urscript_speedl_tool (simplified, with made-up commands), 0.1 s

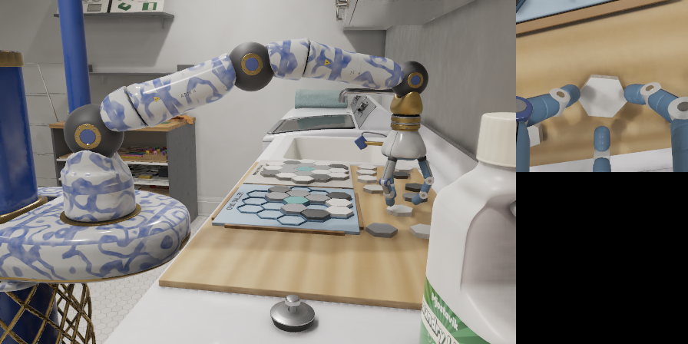R 311 279 903, 1 100 0, 78 -1 63, 50, tips 0 -33 147, 29 17 147, -29 16 146. Base. Camera 328, 0 24 97, 100 0 0

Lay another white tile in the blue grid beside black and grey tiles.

speedl(in_tool([-0.003, 0.005, 0.021, 0.00, 0.00, 0.27]), a=5)
rq_move(166)
set_thumb([0.000, 0.000, 0.000])
set_index([0.000, 0.000, 0.000])
set_middle([0.000, 0.000, 0.000])
set_base([0.000, 0.000, 0.00])
